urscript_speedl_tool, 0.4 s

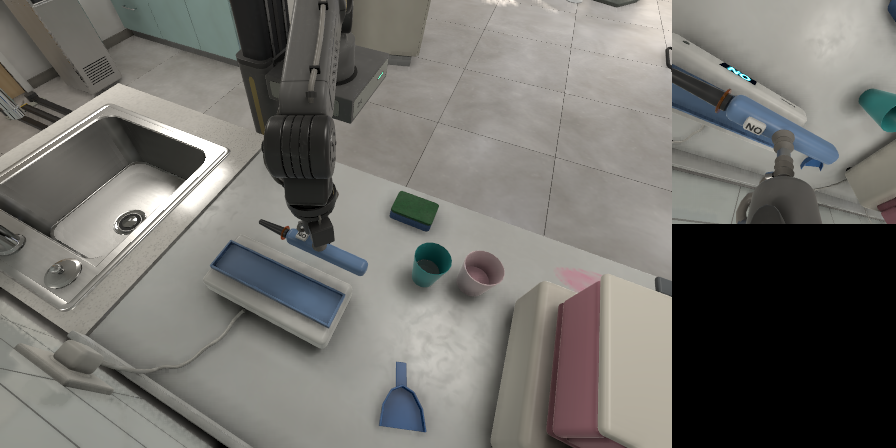R -25 444 264, 7 99 -8, 93 -4 36, 0. Base. Camera 582, 0 82 57, 100 0 0

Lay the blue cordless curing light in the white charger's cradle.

speedl(in_tool([-0.031, -0.154, 0.005, 0.07, -0.12, -0.05]), a=5)
rq_move(255)
set_base([0.000, 0.000, 0.000])
